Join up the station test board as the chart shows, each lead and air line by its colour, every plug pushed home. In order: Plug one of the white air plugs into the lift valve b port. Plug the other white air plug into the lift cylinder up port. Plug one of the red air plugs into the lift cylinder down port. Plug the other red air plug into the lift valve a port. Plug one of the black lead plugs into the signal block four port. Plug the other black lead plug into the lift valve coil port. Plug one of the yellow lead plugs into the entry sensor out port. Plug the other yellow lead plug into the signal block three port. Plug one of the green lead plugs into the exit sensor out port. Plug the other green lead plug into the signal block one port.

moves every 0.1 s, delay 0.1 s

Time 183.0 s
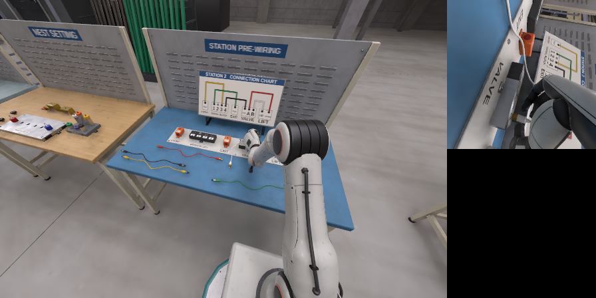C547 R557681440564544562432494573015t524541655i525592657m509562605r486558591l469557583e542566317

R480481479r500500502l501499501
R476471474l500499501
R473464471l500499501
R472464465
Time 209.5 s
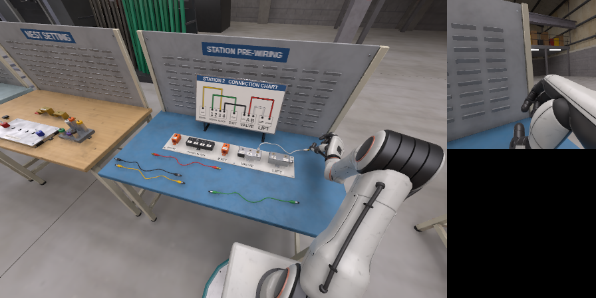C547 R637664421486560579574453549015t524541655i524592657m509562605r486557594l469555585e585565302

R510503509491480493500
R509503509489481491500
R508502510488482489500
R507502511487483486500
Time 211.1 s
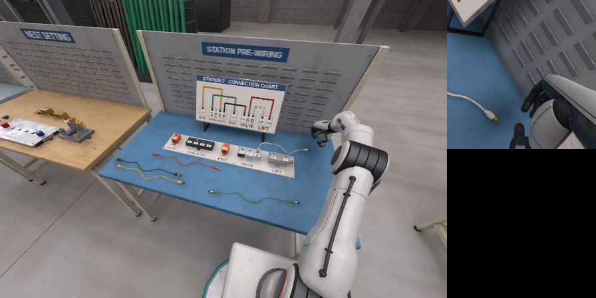C547 R648679435526597502493500600015t524541655i524592657m509562605r486557594l469555585e586586317

R499512498
R499505498
hold
hold
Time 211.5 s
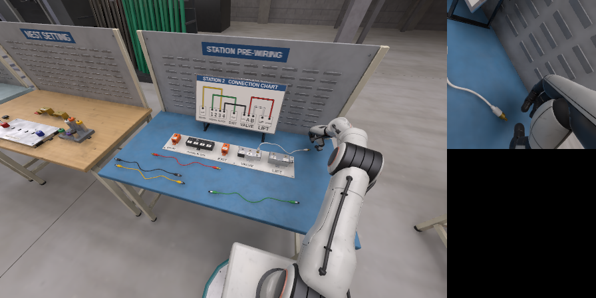C547 R648686435527596502493500600015t524541655i524592657m509562605r486557594l469555585e586588318

R495502499500500502500
R489505498499499504500
R483510497499499507500
R479514496499499510500
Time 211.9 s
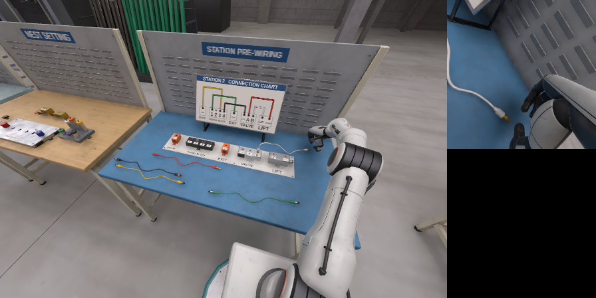C547 R646687435525597502492500600015t524541655i524592657m509562605r486557594l469555585e586589319

R482516497500499509500
R488516498500499506500
R494514498
R498511498
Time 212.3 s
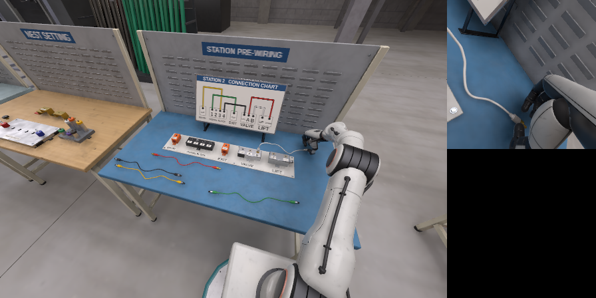C547 R638694434514599501490500600015t524541655i524592657m509562605r486557594l469555585e587591319

R500504499
R500501499
hold
hold
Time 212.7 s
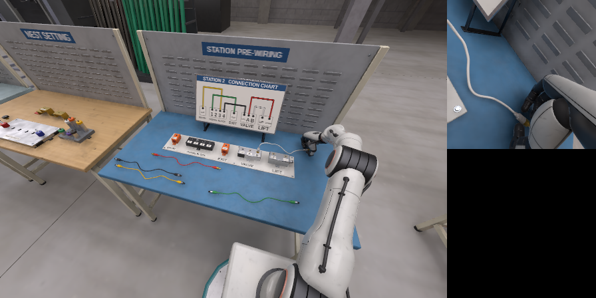C547 R638697434513599501490500600015t524541655i524592656m509562605r486557594l469555585e587593320

Rt501505500i501495500
Rt500505500
Ri500495500
Rt500502500i500495501
Rt500502500
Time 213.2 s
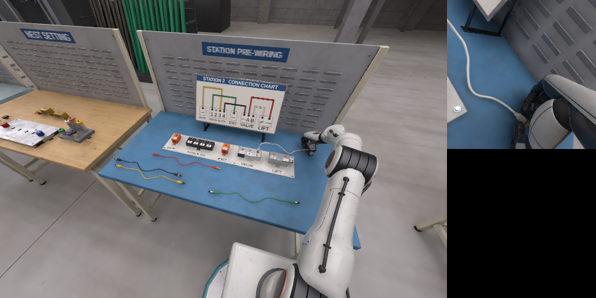C547 R638697434513599501490500600008t524545655i525587656m509562605r486557594l469555585e587593320

Rt500503499i500495500
Rt500504500i501495500
Rt500504500i501495500
Rt500499500i500500501
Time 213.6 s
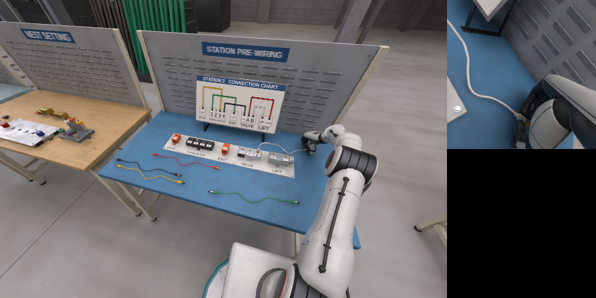C547 R638697434513599501491500600002t524549655i526582656m509562605r486557594l469555585e587593320

Rt501505497i501494497m500500498r500500498l501501498
Rt502512493i502488493m500500495r500500496l501501496
Rt502517491i503484490r500500496
R499495498m500500495r500500496l501501496
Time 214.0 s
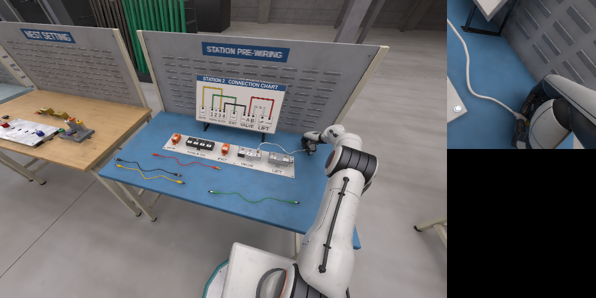C547 R638698434513599501490500600000t525550654i526579656m509562602r486557592l470556583e587593320

R499487498t502517493i503484492m500500496r500500496l501501496
R498474498m500500496r500501496
R497462497m500500496r500501496l500501497
R495456491500501501500m500500496r500501496l500501497
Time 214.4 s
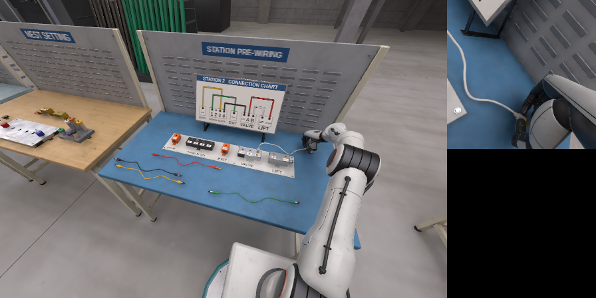C547 R638693433513599501490500600000t524551654i526579656m509562597r486557586l470557578e587589319

R494454483499502503500i503484490m500500496r500501496l500501497
R492459472499504505500m500501496r500501496l500501497
R490468461499506506500
R487478453499507507500m500502498r499502498l500501498
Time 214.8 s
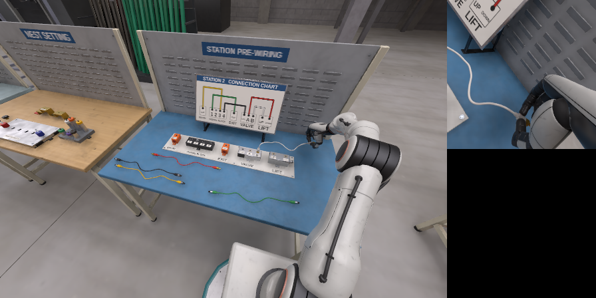C547 R635674427510600501494499600000t524551654i526579656m509563591r486559581l469559574e583575312

R486484451501507509500
R485490456504507511500
R485495462507508513500
R484499469509508513500
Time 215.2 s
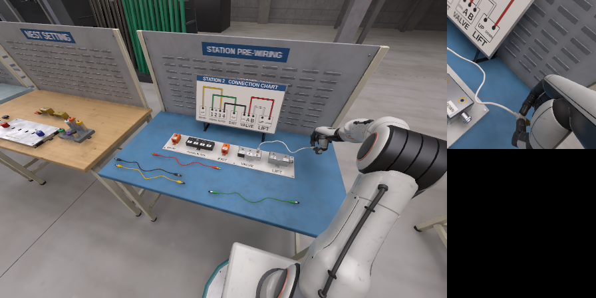C547 R628667408498600505505495600000t524551654i526579656m509564589r486560580l469560572e579557297

R484502473511509512500
R484503475511510510500
R483503476510511508500
R483503476509512505500
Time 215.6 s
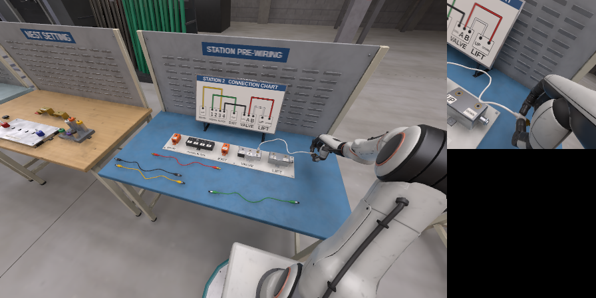C546 R621667397484596522520482596000t524551654i526579656m509564589r486560580l469560572e576550288

R482503477507513503500
R481503477506513501500
R480503477504513500500
R481503478502513498500
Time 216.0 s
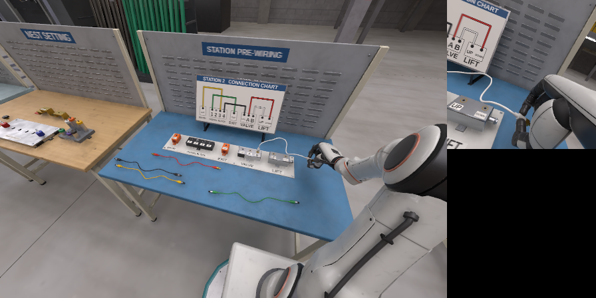C546 R613668388486592536538471588000t524551654i526579656m509564589r486560580l469560572e569544280

R481503479500511497500
R480503478499511496500
R481504481498510495500
R480507483495509495500
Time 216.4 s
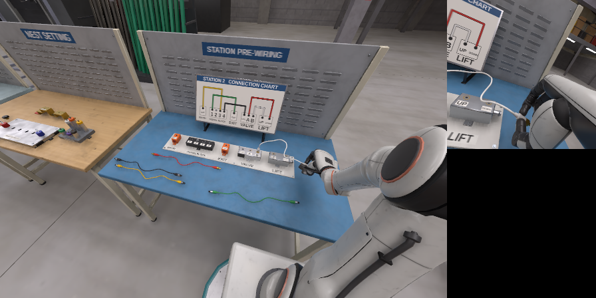C546 R606669379496592540552468579000t524551654i526579656m509564589r486560580l469560572e560540274

R481510486493508496500
R482514489492507497500
R482518492491507497500
R483520494489507498500
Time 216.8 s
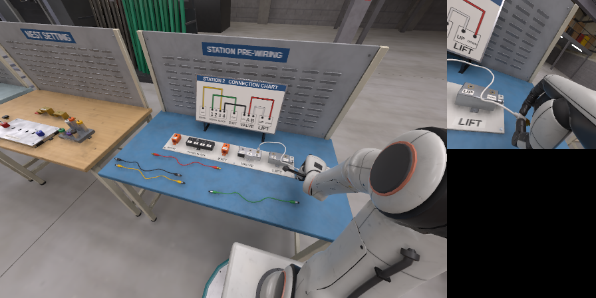C546 R598674372506594532560471574000t524551654i526579656m509564589r486560580l469560572e554538272

R481521493488507499500
R482520493488507501500
R483520493488507502500
R484518494489506503500
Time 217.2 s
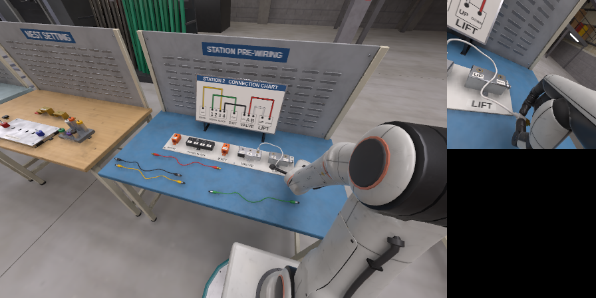C546 R591683368510598516568481571000t524551654i526579656m509564589r486560580l469560572e551539278

R486517494489506504500
R490517496491505504500
R495519498493503503500
R498517499496501502500
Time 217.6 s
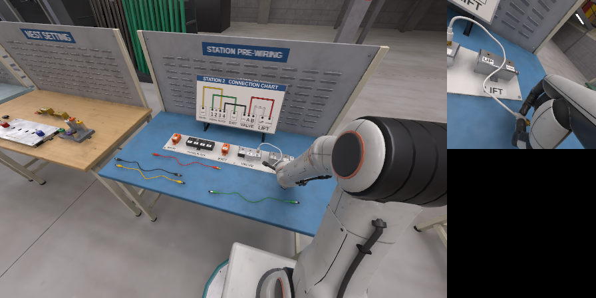C546 R585691365506600501575495566000t524551654i526579656m509564589r486560580l469560572e550542284

R500514499497500501500
R500508500
hold
R500499499
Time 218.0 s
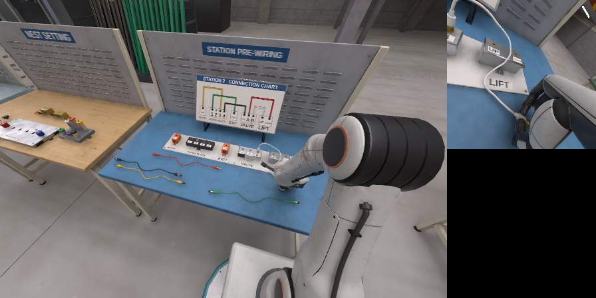C546 R584697365504600496575500566000t524551654i526579656m509564589r486560580l469560572e551544290

hold
hold
hold
R501499499
hold
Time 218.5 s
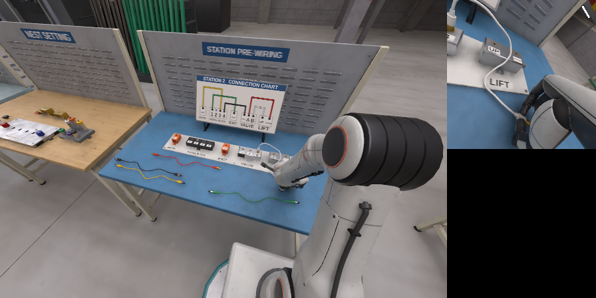C546 R584697365504600496575500566000t524551654i526579656m509564589r486560580l469560572e551544290

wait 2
Rt502509496i502490495
Rt500501500i500499500
Rt500499500i500501500
Rt500499500i500501500
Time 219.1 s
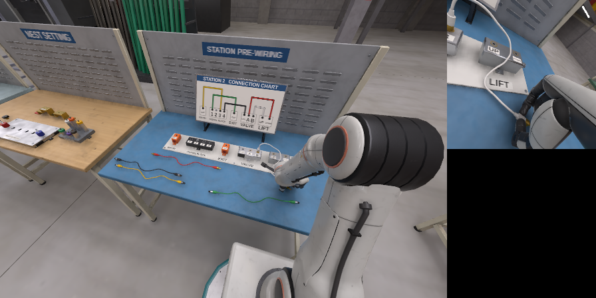C546 R584697365504600496575500566000t524550654i526579657m509564589r486560580l469560572e551544290

Rt500498499i500502499
Rt500498499i500502499
Rt500492500i499509500m500498505r500498503l500499502
Ri498510500m500499508r500497509l501497507
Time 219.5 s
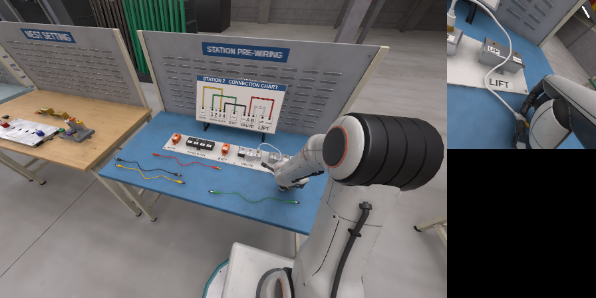C546 R584697365504600496575500566004t524548654i526582656m509564589r486560580l469560572e551544290

Rt500496501i499507500m500500508r500500507l501498505
Rm499500508r500499504l502497505
Rm499499507r500500503l501498504
Rm500500503l501498504
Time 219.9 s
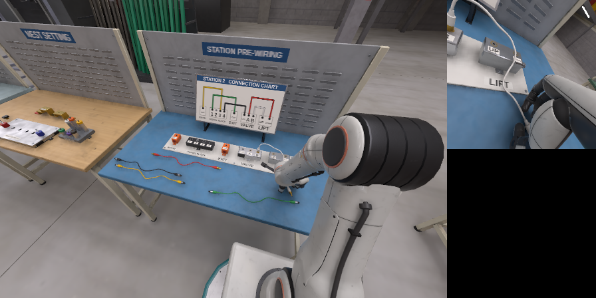C546 R584697365504600496575500566015t524541655i525592656m509563599r486558587l470556579e551544290

R500496499m500500503r500500503
R500489499502500500500r500500503l500500502
R501481502503498498500r500500503l500501502
R502475508504494493500m500500501
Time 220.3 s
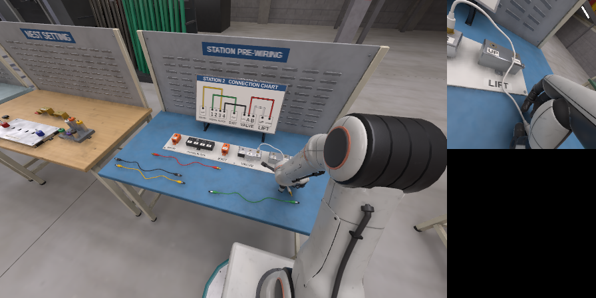C547 R584695365504600497575499566014t524542655i525592656m509562604r486558591l470555583e550543288

R503470519506488486500
R506468532507482479500r500499501
R505468541509478475500
R501469543512476476500
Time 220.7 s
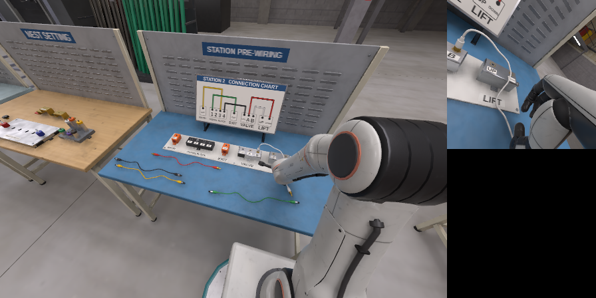C546 R587683374523597507561480577014t524542655i525592656m509562605r486557594l470555584e548541284

R495470542514474478500
R488473538516472482500
R481478532517471488500
R474482525516470494500
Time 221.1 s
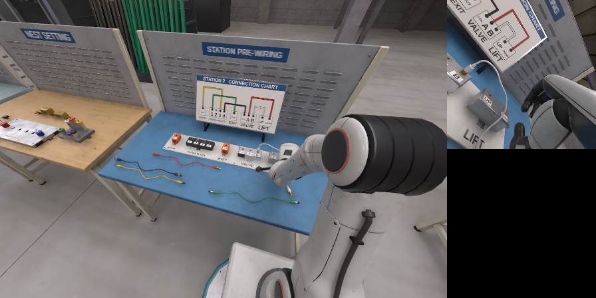C546 R587669393545581537518451585014t524542655i525592656m509562605r486557594l470555584e549543287

R468485520515469499500
R467490513513469503500
R468493508511468506500
R470496501509467508500
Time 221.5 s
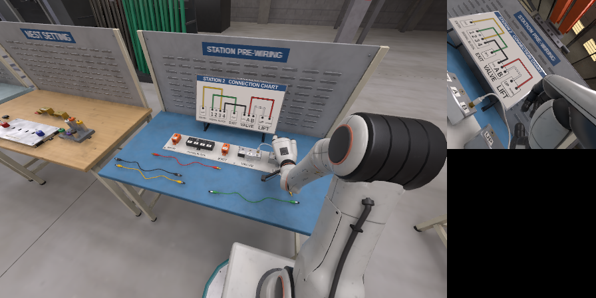C546 R573662404526568568480435573014t524542655i525592656m509562605r486557594l470555584e555546292

R473498493506466509500
R476501487503464508500
R480503482501463506500
R484505479499462504500
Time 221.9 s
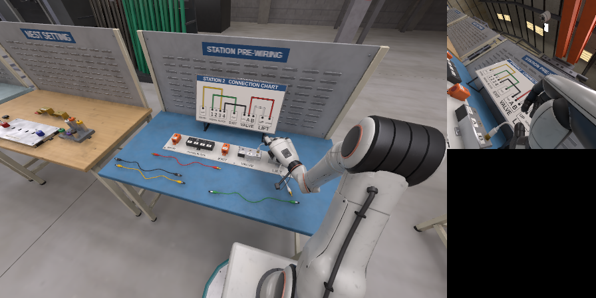C546 R558660404483562577456426550014t524542655i525592656m509562605r486557594l470555584e567552298

R490506477497462500500
R496507477496462495500
R503507478495462490500
R509508479493463485500
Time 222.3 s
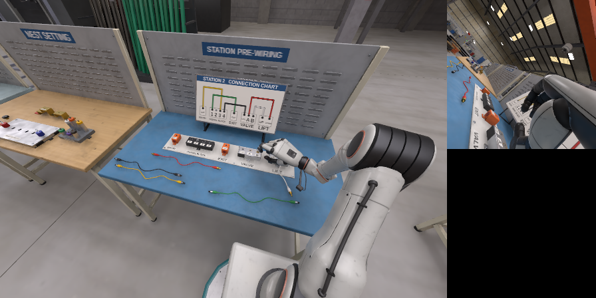C546 R551663394447564555435427522014t524542655i525592656m509562605r486557594l470555584e577561304

R517509480491465480500
R523511480490467476500
R531513479488468473500
R535514478485470470500
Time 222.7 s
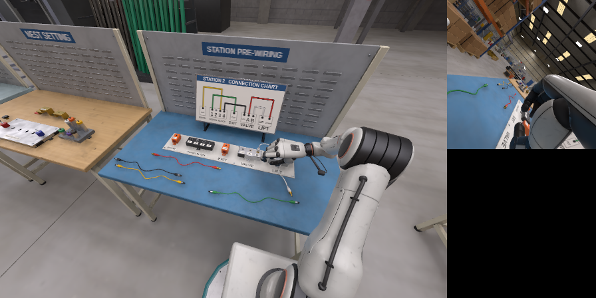C547 R557668383448583518415449489014t524542655i525592656m509562605r486557594l470555584e578568309

R536515480483473469500
R532518483483475468500
R521525488483474469500
R509531493483474471500
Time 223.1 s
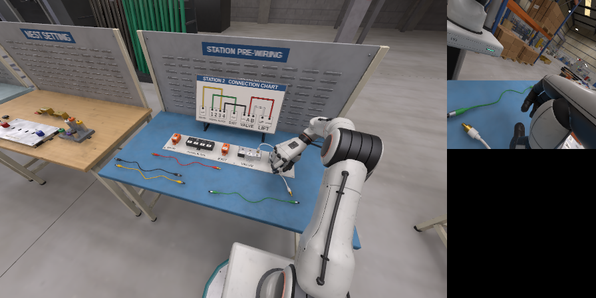C547 R574676373488598482410481460014t524542655i525592656m509562605r486557594l470555584e573574317

R501529498486479476500
R498521500491485483500
R498510500496492491500
R499502499499497497500
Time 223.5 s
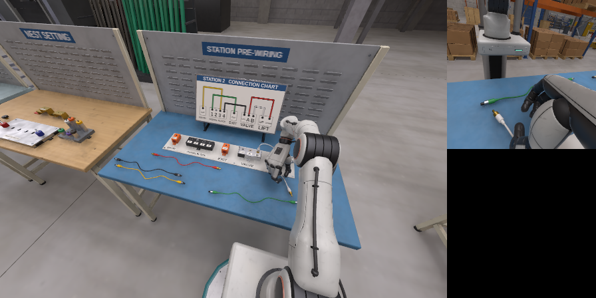C547 R579687370528589465423499436014t524542655i525592656m509562605r486557594l470555584e562586328

hold
R500500499
hold
hold
hold
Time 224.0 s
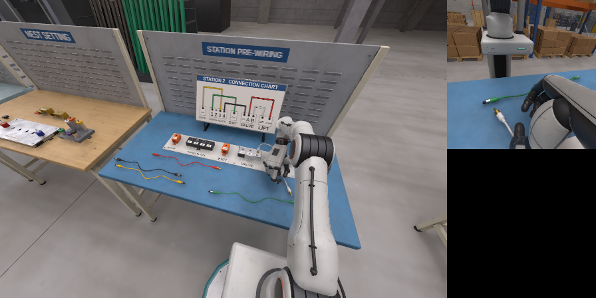C547 R579688370531588465425500434014t524542655i525592656m509562605r486557594l470555584e561587328

R500500498
hold
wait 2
R504501495502506501500
R509504489503514503500
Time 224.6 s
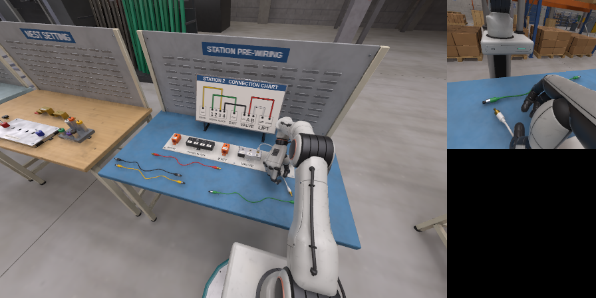C547 R578688370531588465425500434014t524542655i525592656m509562605r486557594l470555584e561587328

R516507481506524504500
R519510475508531505500
R519512476508530504500
R515513481506523503500
